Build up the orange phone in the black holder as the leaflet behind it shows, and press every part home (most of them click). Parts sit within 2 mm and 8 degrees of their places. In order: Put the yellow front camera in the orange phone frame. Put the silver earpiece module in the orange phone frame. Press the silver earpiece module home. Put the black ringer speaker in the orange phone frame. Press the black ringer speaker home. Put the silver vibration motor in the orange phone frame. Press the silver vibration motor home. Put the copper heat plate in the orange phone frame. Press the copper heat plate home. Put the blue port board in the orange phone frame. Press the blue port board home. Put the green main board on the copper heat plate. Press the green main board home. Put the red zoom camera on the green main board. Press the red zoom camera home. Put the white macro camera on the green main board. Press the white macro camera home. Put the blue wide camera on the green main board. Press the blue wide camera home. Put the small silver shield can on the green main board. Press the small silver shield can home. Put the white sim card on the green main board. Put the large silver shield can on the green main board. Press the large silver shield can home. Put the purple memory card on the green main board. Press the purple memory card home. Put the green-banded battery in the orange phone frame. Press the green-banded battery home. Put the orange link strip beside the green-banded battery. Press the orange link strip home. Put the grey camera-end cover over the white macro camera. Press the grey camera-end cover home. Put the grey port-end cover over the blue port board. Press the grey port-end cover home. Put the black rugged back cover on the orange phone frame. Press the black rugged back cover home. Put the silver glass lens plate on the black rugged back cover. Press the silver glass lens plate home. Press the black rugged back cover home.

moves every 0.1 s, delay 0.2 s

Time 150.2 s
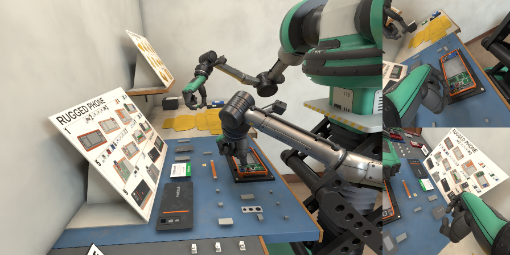C519 R501553451509599487418500443010t517530607i518564608m507545571r490539564l478540558e586539499 L530573382514599503517501401000t518461606i519449607m507456568r491459561l479460555e590551310

R449527514501518501500m500499503 L481472464500480499500e505495489
R450527514500518501500 L482472464500480500500
R450526514500518501500l501499501 L482473464500480500500
R450527513501517501500 L482473464499480500500
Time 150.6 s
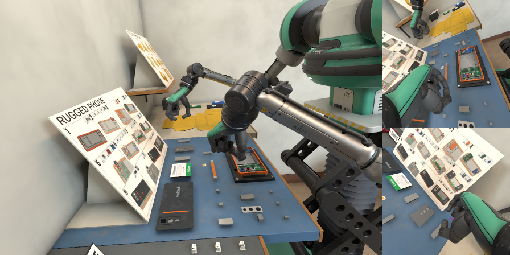C519 R480564456507599486407501464012t517528607i517566608m506543574r490540566l478540559e576540491 L523561367513599508544501410000t518461606i519449607m507456568r491459561l479460555e592549305

R450526513501517501500 L482472464499481500500
R452526513501517502500 L483475468500482500500
R455524512501516502500 L486479473500485500500
R463519510501513501500 L492488484500491500500
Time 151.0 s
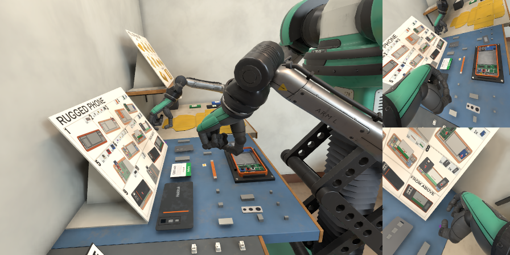C519 R460575461503599485401502487012t517528607i517566608m506543574r490540566l479539560e563538482 L517550352511599511567501426000t518461606i519449607m507456568r491459561l479460555e592546301

R471514508501510501500 L497495494
R479511506501507501500
R485508504
R492504502
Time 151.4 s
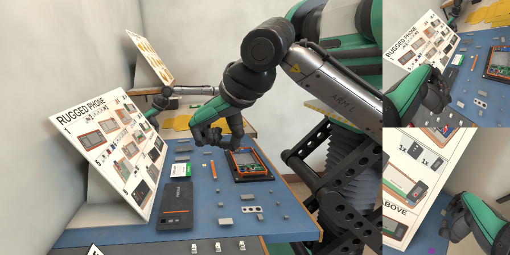C519 R446583465501599485400501504012t517528607i517566608m506543574r490540566l479539560e553532474 L514545346509599512575501434000t518461606i519449607m507456568r491459561l479460555e591545300

R497501501
hold
hold
R500505498500501501500
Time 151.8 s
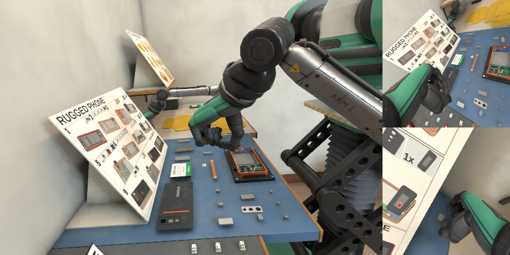C519 R443584466500599485400501506012t517528607i517566608m506543574r490540566l479539560e551531472 L514545346509599512575501434000t518461606i519449607m507456568r491459561l479460555e591545300

R500509496
R500511496
R500508497499501500500
R500507498
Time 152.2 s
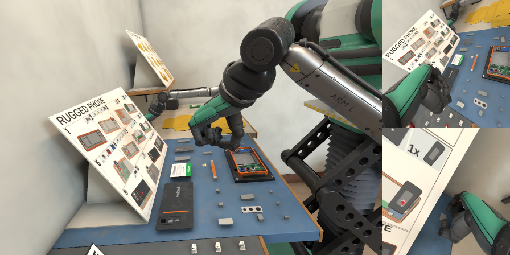C519 R443587465499599485400500507012t517528607i517566608m506543574r490540566l479539560e551531471 L514545346509599512575501434000t518461606i519449607m507456568r491459561l479460555e591545300

R500506499
hold
hold
hold
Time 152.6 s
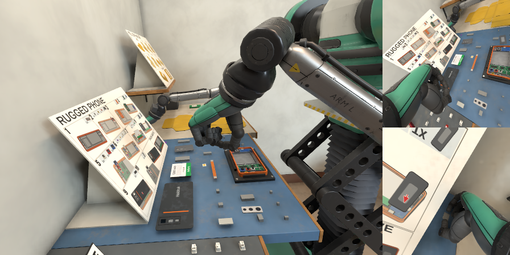C519 R443590464499599485400500508012t517528607i517566608m506543574r490540566l479539560e551531470 L514545346509599512575501434000t518461606i519449607m507456568r491459561l479460555e591545300

Rt500505500i501494500
hold
Ri501494500
Rt500502500i500494500
Rt500499499i500497498m500500499
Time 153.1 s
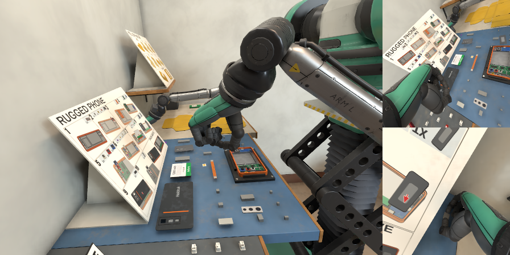C519 R442589464499599485400500508005t517532607i518561609m506543574r490540566l479539560e551531470 L514545346509599512575501434000t518461606i519449607m507456568r491459561l479460555e591545300

Rt501501498i501497497m500500497r500500497l500500498
R500499500
R500496500t501504498i501496499m500500497r500500497l501500497
R500493500m500500497r500500497
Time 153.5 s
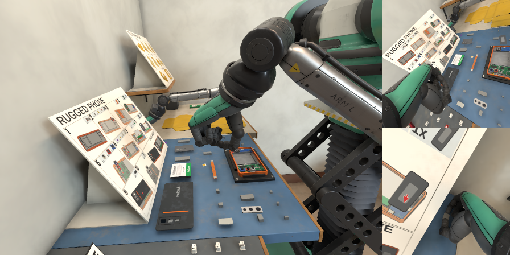C519 R443589464499599485400500508006t518531606i518560608m507543572r490540564l479539558e551531470 L514545346509599512575501434000t518461606i519449607m507456568r491459561l479460555e591545300

R500492500t499503499m500500497r500500497l500500497
R500490500m500500497
R500487500
R500489500m500501498r500501499l500501499
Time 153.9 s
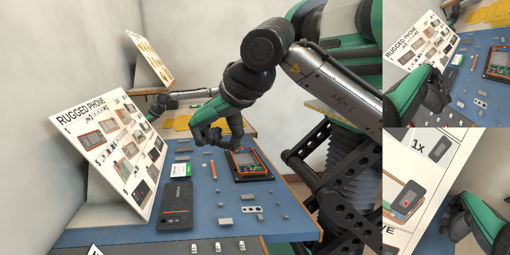C519 R442586464499599485400500508005t518532607i519560609m507543568r490540560l479539555e551531471 L514545346509599512575501434000t518461606i519449607m507456568r491459561l479460555e591545300

R500494500
hold
hold
hold
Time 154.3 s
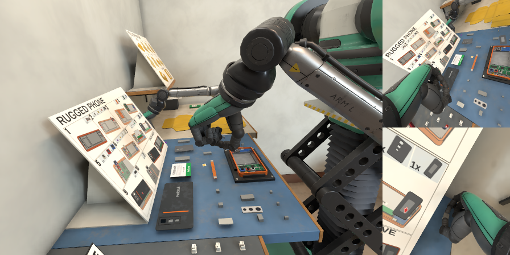C519 R442584464499599485400500508006t517532607i519560609m507544566r490541560l479540554e551531472 L514545346509599512575501434000t518461606i519449607m507456568r491459561l479460555e591545300

hold
Re500495510
Re500491516
Re499489518
Re499489515
Re498488514
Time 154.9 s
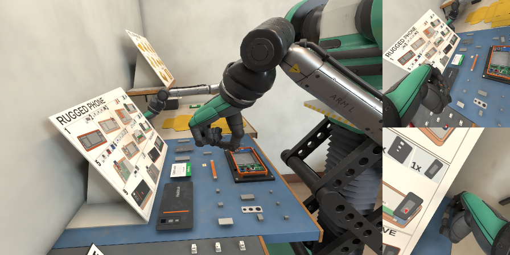C519 R442584464499599485400500508006t517532607i519560609m507544566r490541560l479540554e551529477 L514545346509599512575501434000t518461606i519449607m507456568r491459561l479460555e591545300

R500499500e498487513
Re497486511
Re497486510
hold
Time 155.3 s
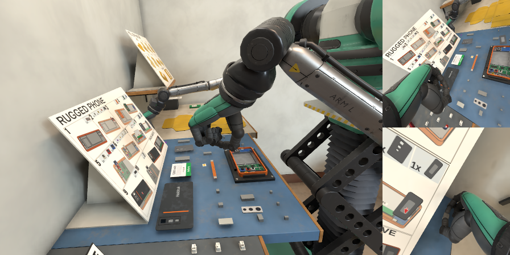C519 R442584464499599485400500508006t517532607i519560609m507544566r490541560l479540554e550523482 L514545346509599512575501434000t518461606i519449607m507456568r491459561l479460555e591546299

Re499494504
hold
hold
hold
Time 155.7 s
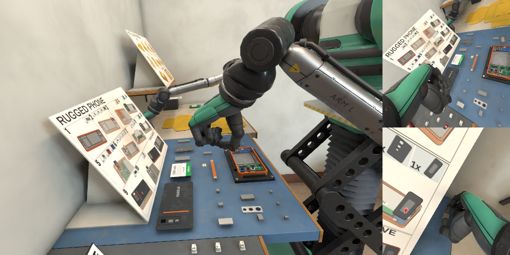C519 R442584464499599485400500508006t517532607i519560609m507544566r490541560l479540554e549520484 L514545346509599512575501434000t518461606i519449607m507456568r491459561l479460555e591545299

R506495500
R513490500
R524490501500499500500 L501499500
R535495500
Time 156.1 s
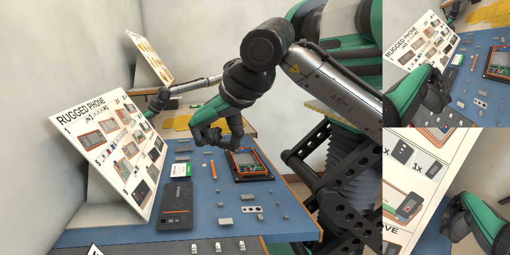C519 R445582464499599485400500508006t517532607i519560609m507544566r490541560l479540554e551521487 L514546346510599512575501434000t518461606i519449607m507456568r491459561l479460555e591545300

R546499499500499500500
R552500498
R555500499
R556500499499498499500e539487532
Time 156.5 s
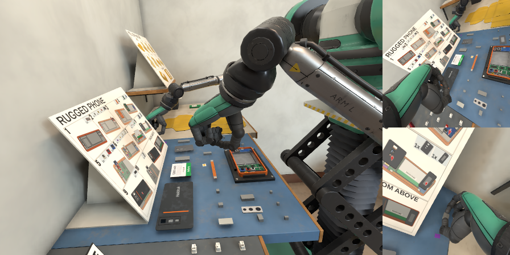C519 R461580464498599485400499507006t517532607i519560609m507544566r490541560l479540554e565522501 L514545346509599512575501434000t518461606i519449607m507456568r491459561l479460555e591545299

R556500499
R556501498
R554501493
R552500486500499499500
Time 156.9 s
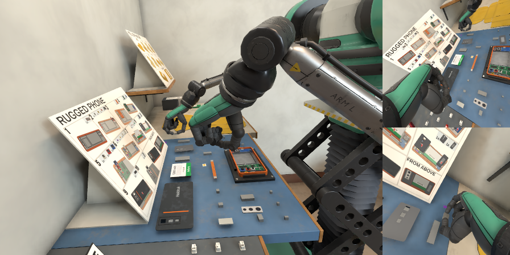C519 R484580464498599485400499505006t517532607i519560609m507544566r490541560l479540554e580516514 L514545346509599512575501434000t518461606i519449607m507456568r491459561l479460555e591545299

R546500474500498499500
R539500464
R533500456499499499500
R530500453499499499500
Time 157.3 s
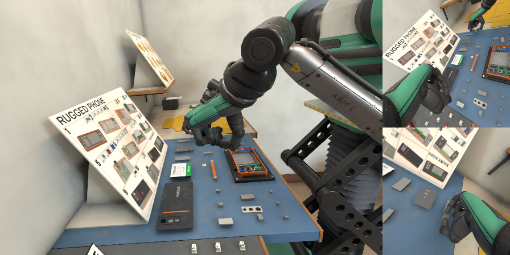C519 R503580456499599486400499504006t517532607i519560609m507544566r490541560l479540554e589512518 L514545346509599512575501434000t518461606i519449607m507456568r491459561l479460555e591545299

R529500453e493519490
R529500453500499500500
R528500453500499500500
R529500452
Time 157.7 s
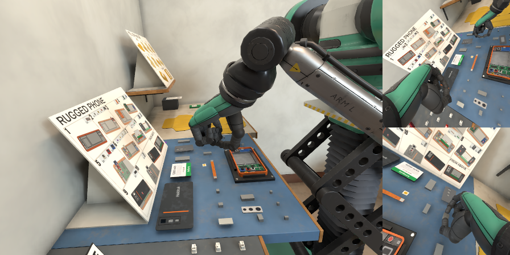C519 R516580437499599485400499503006t517532607i519560609m507544566r490541560l479540554e587520515 L514545346509599512575501434000t518461606i519449607m507456568r491459561l479460555e591545299

R528500453500499500500
R529500453500498500500
R529500453e491530469
R528499454e490529467
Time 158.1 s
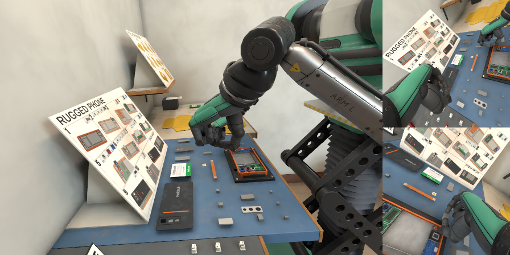C519 R528581418499599485400500501006t517532607i519560609m507544566r490541560l479540554e585533505 L514545346509599512575501434000t518461606i519449607m507456568r491459561l479460555e591545299

R524500459500499500500
R521501465
R516501473
R513501479
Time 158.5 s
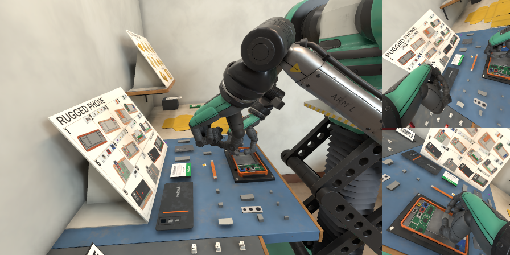C519 R539581402500599485400500500006t517532607i519560609m507544566r490541560l479540554e582544492 L514545346509599512575501434000t518461606i519449607m507456568r491459561l479460555e591545299

R509504486
R506505491
R503504496
hold
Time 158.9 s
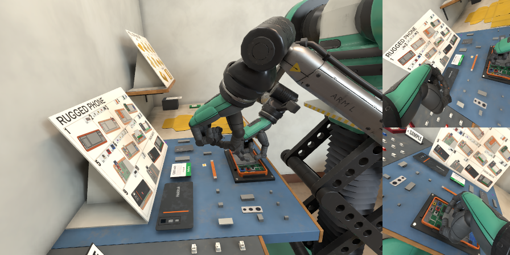C519 R543582395500599485400500500006t517532607i519560609m507544566r490541560l479540554e582548486 L514545346509599512575501434000t518461606i519449607m507456568r491459561l479460555e591545299

hold
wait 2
R499503499
R498506499501502499500
R498507499
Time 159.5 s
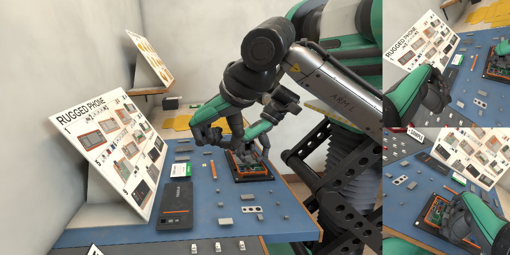C519 R543583395500599485400500500006t517532607i519560609m507544566r490541560l479540554e583548485 L514545346509599512575501434000t518461606i519449607m507456568r491459561l479460555e591545299

R499505499501502500500
hold
R500501500500501500500
hold
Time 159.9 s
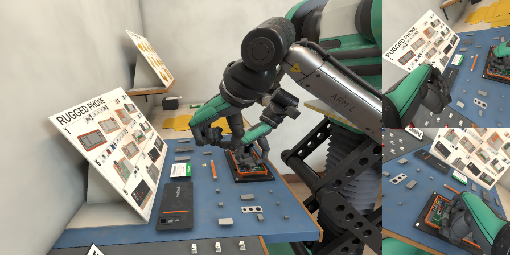C519 R543585394500599486400500502005t517532607i519560609m507544566r490541560l479540554e583549484 L514545346509599512575501434000t518461606i519449607m507456568r491459561l479460555e591545299

hold
R500500501500501500500
R500499501
R500499501500501500500
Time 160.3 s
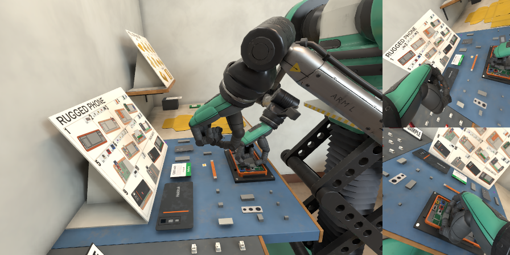C519 R542585394500599486400500503006t517532607i519560609m507544566r490541560l479540554e583549484 L514545346509599512575501434000t518461606i519449607m507456568r491459561l479460555e591545299

hold
Rt501503498i500495497r499501499l500501499
hold
hold
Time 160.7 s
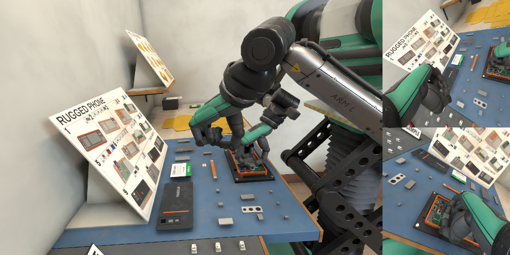C519 R543585395500599486400501504006t518532607i519560609m507544566r490541560l479540554e583549484 L514545346509599512575501434000t518461606i519449607m507456568r491459561l479460555e591545299

R500500500
Rt500501499i501498499
Rt499500500i500500501
Rt500499500i500501500
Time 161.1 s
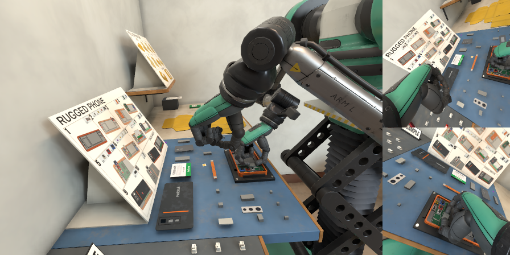C519 R542585395500599486400500504006t519531607i518560609m507544566r490542559l478541553e583549484 L514545346509599512575501434000t518461606i519449607m507456568r491459561l479460555e591545299

Rt500498500i500502500
Rt500497500i499504500
Ri499505499m500499504r500498503l500500502
Rt499499499i499503499m500499505
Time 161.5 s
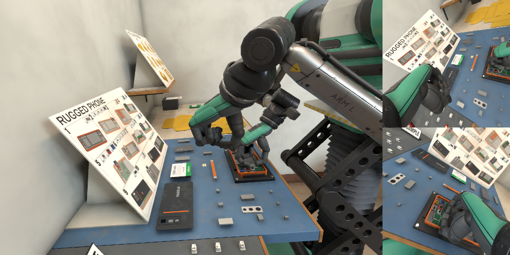C519 R542585395500599486400500504008t519530607i518561609m507544566r490542559l478541553e583549484 L514545346509599512575501434000t518461606i519449607m507456568r491459561l479460555e591545299

Ri500501499m500500505r500498503l501498503
R500499500t499501500m500500503r500500502l501498503
R500497500m500500502r500500502l501499503
R500494500m500500502r500500502
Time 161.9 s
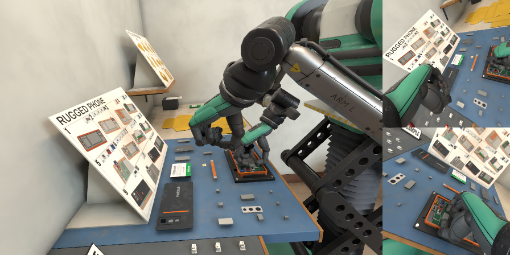C519 R542585395500599486400500504011t518529606i517565608m507544572r490540562l478540556e583549484 L514545346509599512575501434000t518461606i519449607m507456568r491459561l479460555e591545299

R500492500r500500502l500500502
R500493500r500500502
hold
hold
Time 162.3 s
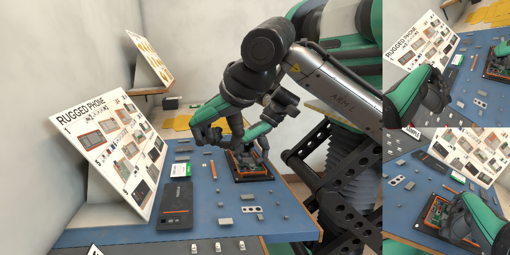C519 R542583395500599486400500504010t517529607i517565608m507544574r490540565l479539559e583549483 L514545346509599512575501434000t518461606i519449607m507456568r491459561l479460555e591545299

hold
R507498499503500496500t499494500i499505500e495501494
R514497498506500493500t499489501i499511500e493503487
R517496497508499492500t498485504i498515504
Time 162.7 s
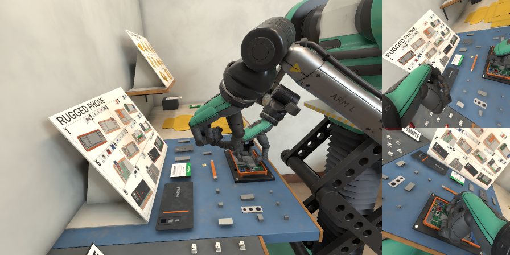C519 R543583395500599486400501504010t517529607i517565608m507544574r490540566l478539559e582549483 L514545346509599512575501434000t518461606i519449607m507456568r491459561l479460555e591545299

R516497497508499492500t498488505i498512505
R513499498507500493500
R509501498505500494500
Rt500499500
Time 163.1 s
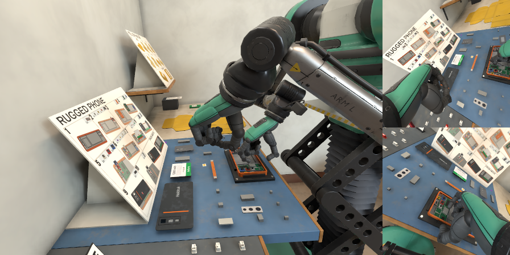C519 R550581394511599497401511504033t515514611i515581612m507544574r490540566l478539559e580551476 L514545346509599512575501434000t518461606i519449607m507456568r491459561l479460555e591545299

R501501500
hold
hold
hold
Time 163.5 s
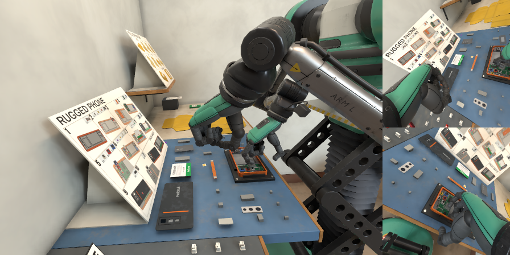C519 R551582394515599500401515504036t515512612i515582613m507544574r490540566l478539559e580552475 L514545346509599512575501434000t518461606i519449607m507456568r491459561l479460555e591545299

R500500500
R500503500
R500505500
R500507500
R501508500
R501508500
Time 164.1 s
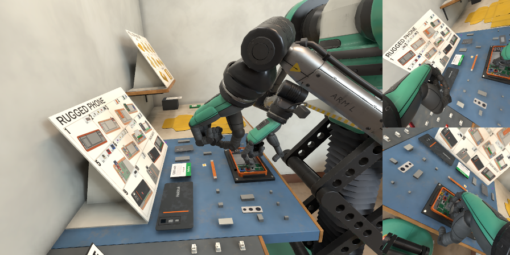C519 R551583394514599500401514505035t515512612i515580612m507544574r490540566l478539559e580552475 L514545346509599512575501434000t518461606i519449607m507456568r491459561l479460555e591545299

R502507500i500503502
R502507500
R502508500i500504503
R502509500i500504503
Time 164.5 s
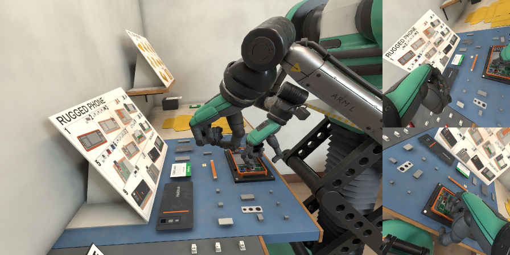C519 R551583394513599500401513505035t515512612i515580611m507544574r490540566l478539559e581552475 L514545346509599512575501434000t518461606i519449607m507456568r491459561l479460555e591545299

Ri500505504
Ri500506504
Ri500507505
hold
Ri500508505
R502508500i500509505
R502501500
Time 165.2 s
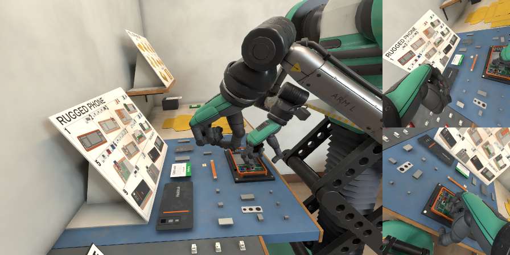C519 R551584394512599499401512505035t515512612i515579611m507544574r490540566l478539559e581552475 L514545346509599512575501434000t518461606i519449607m507456568r491459561l479460555e591545299

R502494500i500510505
R501489500i499509504
R499487501
R500490500i500497498
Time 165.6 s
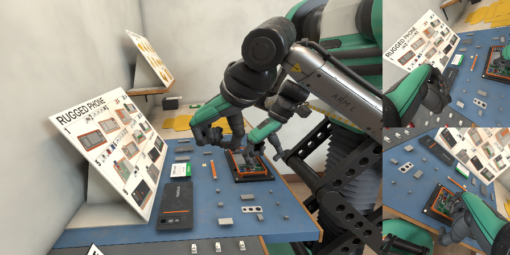C519 R551581394514599500401514505039t515512612i515588616m507544574r490540566l478539559e580552474 L514545346509599512575501434000t518461606i519449607m507456568r491459561l479460555e591545299

Ri500493497
Ri500494497
hold
Ri500499499
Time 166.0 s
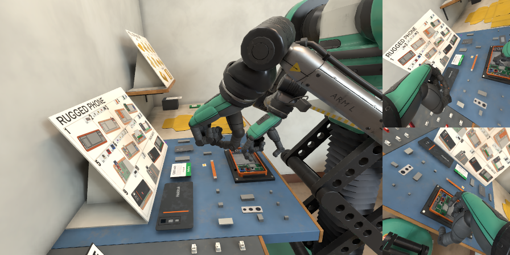C519 R551579394515599500401515504036t515512612i515583614m507544574r490540566l478539559e580552473 L514545346509599512575501434000t518461606i519449607m507456568r491459561l479460555e591545299

Re510505496
Re522510492
R500500500e529513488
Re530512487
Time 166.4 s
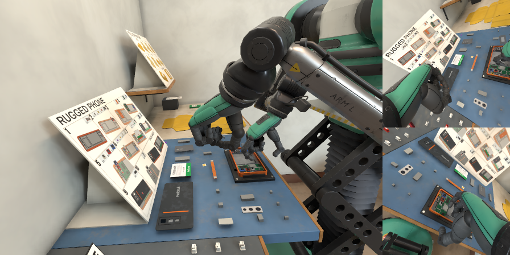C519 R551579394515599500401515504036t515512612i515582613m507544574r490540566l478539559e584554472 L514545346509599512575501434000t518461606i519449607m507456568r491459561l479460555e591545299

Re529510487
hold
R500500501
hold
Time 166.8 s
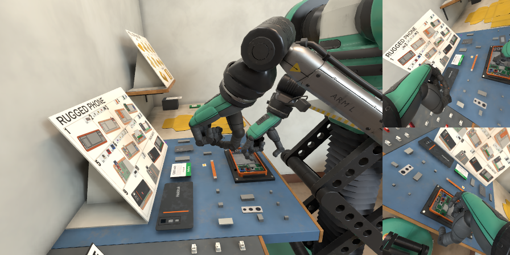C519 R551579394515599500401515504036t515512612i515582613m507544574r490540566l478539559e594558468 L514545346509599512575501434000t518461606i519449607m507456568r491459561l479460555e591545299

hold
hold
R496495504500498501500 L499504508500503500500t500499499i500500499m500500501
R491490510499495501500 L498509516500506500500t500503501i499495500m500500502r500500502l500500502
R483491519499491501500 L496514526499509500500t500508501i499489500m500501504l500501504
